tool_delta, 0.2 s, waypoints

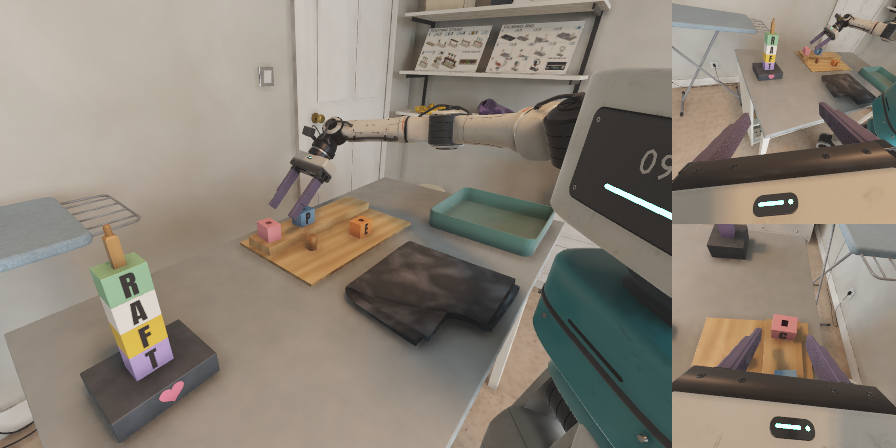R -134 350 805, -53 71 -47, -67 0 74, 82. L -17 203 -67, -27 50 82, 81 -33 47, 128. Base. Camera 1254, 1 44 90, 100 -2 0

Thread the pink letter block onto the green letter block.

R500500503500500500500 L500500500 B500500500
